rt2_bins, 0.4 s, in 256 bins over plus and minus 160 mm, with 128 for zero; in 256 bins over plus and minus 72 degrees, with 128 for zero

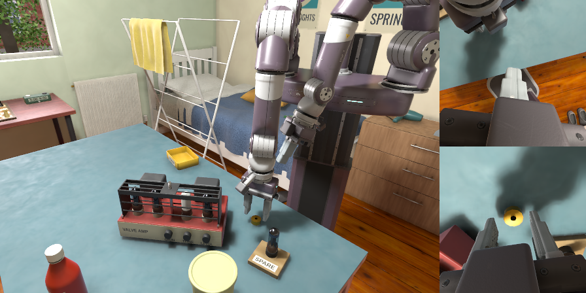R 411 -123 44, 1 -1 -100, 6 100 -1, 48. L 294 -92 174, 24 -29 -93, -71 -70 4, 0. Base. Camera 1017 51 573, -80 -39 -45, -45 90 1

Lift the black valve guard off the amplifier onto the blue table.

0 134 122 152 127 127 114 126 128 128 128 128 128 128 255 128 128 128
